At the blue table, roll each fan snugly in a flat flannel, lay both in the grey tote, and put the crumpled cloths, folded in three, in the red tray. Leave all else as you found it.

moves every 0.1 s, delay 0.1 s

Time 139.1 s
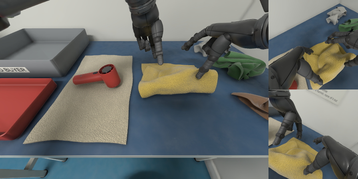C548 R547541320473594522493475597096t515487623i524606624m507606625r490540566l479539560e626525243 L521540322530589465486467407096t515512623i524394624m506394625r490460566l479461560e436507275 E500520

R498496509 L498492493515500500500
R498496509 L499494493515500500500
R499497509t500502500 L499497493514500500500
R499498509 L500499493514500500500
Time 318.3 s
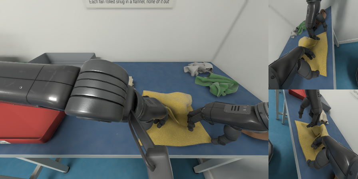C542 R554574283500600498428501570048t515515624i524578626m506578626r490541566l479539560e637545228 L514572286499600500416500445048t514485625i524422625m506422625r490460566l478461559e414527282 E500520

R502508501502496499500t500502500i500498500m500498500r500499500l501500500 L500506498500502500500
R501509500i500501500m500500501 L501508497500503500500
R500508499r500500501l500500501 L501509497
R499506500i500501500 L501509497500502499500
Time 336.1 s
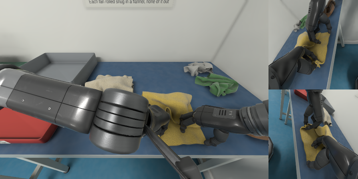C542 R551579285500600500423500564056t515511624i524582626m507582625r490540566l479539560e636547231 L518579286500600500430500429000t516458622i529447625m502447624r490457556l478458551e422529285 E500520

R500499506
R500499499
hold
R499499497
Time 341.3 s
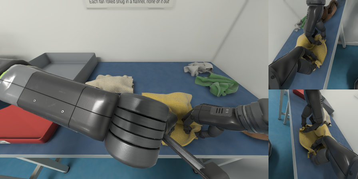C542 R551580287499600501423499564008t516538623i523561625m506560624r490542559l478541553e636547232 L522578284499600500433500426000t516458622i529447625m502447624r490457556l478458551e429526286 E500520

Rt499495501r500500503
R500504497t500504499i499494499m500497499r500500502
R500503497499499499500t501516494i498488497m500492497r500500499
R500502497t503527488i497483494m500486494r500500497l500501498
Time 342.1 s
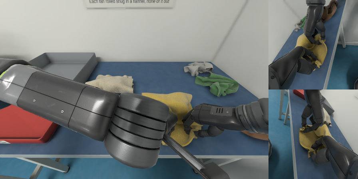C542 R551580287499600501423499564001t516542621i523559625m507557623r490541559l479541554e636547232 L522578284499600500433500426000t516458622i529447625m502447624r490457556l478458551e429526286 E500520

R500502497t503525487i496482493m498486493r500501498l500500498
Rt503526487r500501498l500500498
R500502497m499485493
Rl500501499
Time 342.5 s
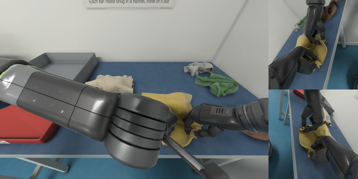C542 R551580287499600501423499564001t515542622i523559625m505557624r490542557l478541552e636547232 L522578284499600500433500426000t516458622i529447625m502447624r490457556l478458551e429526286 E500520

Ri497481492
hold
Rt503527486m498485493
hold
R501501499 L499499500
R501496501498501499500 L499495502499500500500
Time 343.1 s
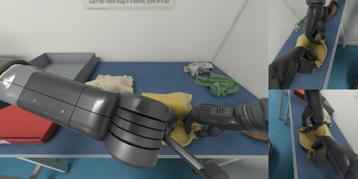C542 R551580286499600501423499563001t516542622i522559625m507556624r490543556l478542551e636547232 L522578284499600500433500426000t516458622i529447625m502447624r490457556l478458551e429526286 E500520

R502490503497502499500 L498490504497501500500
R501483506495502499500i498481492 L496484508496501499500
R500479508494502499500 L495480511495502499500
R500479511494503499500m498485492 L495478513495502499500
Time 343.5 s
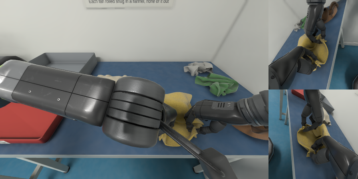C542 R551576288500600496424503565001t516541622i524557625m507556625r490543556l478542551e635546234 L521574286500600496432497427000t516458622i529447625m502447624r490457556l478458551e427526286 E500520

R501481512495503499500 L496478513495502500500
R502483513495503499500i494482493 L498478514495501500500
R501484513495503499500 L498478514495501500500
R501486515495504499500t504528486 L498479515495500500500
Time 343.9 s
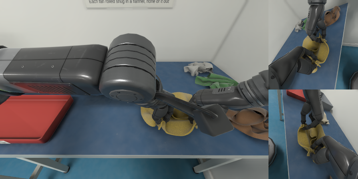C542 R552569293501599489427508567000t515541622i524557626m502555624r490543556l478542551e633543241 L521566291500599489430492429000t516458622i529447625m502448624r490457556l478458551e424525285 E500520

R500487515496504500500 L498480516495500500500t504471485
R501488516496504499500i498481492 L499482517495500500500e504497500
R501488516496504499500 L499484518495500500500e504497500
R500490516495504499500t505529485 L499485519495500500500
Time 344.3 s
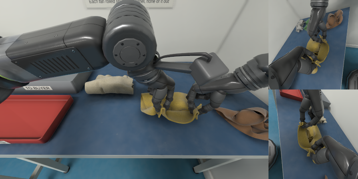C542 R553565299501598482430513570000t515541623i524556626m502555624r490543556l478542551e630541247 L520559297500598482430487430000t516458622i529447625m502447624r490457556l478458551e425525285 E500520

R500491517495504499500m503485493 L499486521495500499500
R500491518495505498500e489491516 L499488523495500499500
R500491518495505498500e488490516 L499490523495500500500
R500492517495506498500t504530485 L499493523496500500500
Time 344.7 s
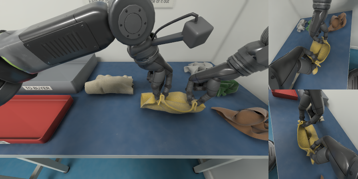C542 R553561305501597475435519573000t515540623i526555625m501554624r490543556l478542551e626538253 L520554306500597475430483431000t516458622i529447625m502447624r490457556l478458551e428525285 E500520

R500494517496506498500 L499495523497500500500
R500495517496505498500m504486492 L499498524497500500500
R500495517497505498500 L499499524
R500495518497505498500 L500500524498500500500
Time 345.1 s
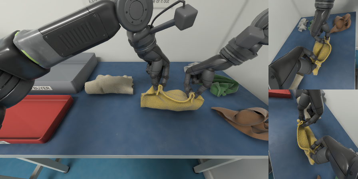C542 R553559312501595469441525576000t515540623i526555625m501554624r490543556l478542551e621536258 L520553315500596470430479432000t516458622i529447625m502447624r490457556l478458551e432526286 E500520

R501496517497505498500 L500499523
R500497514497504498500 L499499519
R500498509498503499500 L499499513500499500500
R500498504 L499499507
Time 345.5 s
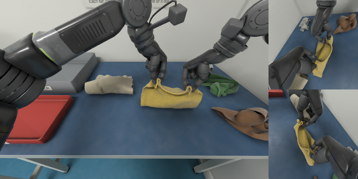C542 R554558318501594465446530579000t515540623i526555625m501554624r490543556l478542551e617534263 L521553323500595469430478432000t516458622i529447625m502447624r490457556l478458551e437527287 E500520

hold
hold
R499499499
hold
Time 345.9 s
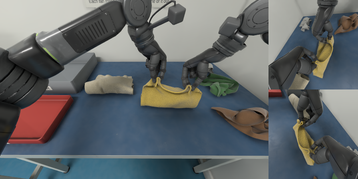C542 R554558319501594465447530579000t515540623i526555625m501554624r490543556l478542551e616534263 L521553325500595469430478432000t516458622i529447625m502447624r490457556l478458551e438527288 E500520

hold
hold
R499498503500501499500 L499499502
R498498507499501499500 L500500507499501500500
R498498512498502499500 L501502512
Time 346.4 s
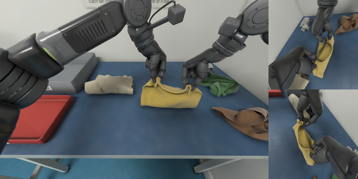C542 R554558319501594465447530579000t515540623i526555625m501554624r490543556l478542551e616534264 L521553325500595469430478432000t516458622i529447625m502447624r490457556l478458551e438528288 E500520

R498498515497503499500 L502504516498500500500
R498498516498503499500 L503504517498500500500e519501501
R498498516498503499500 L502505518
R498498516498503499500 L502505517
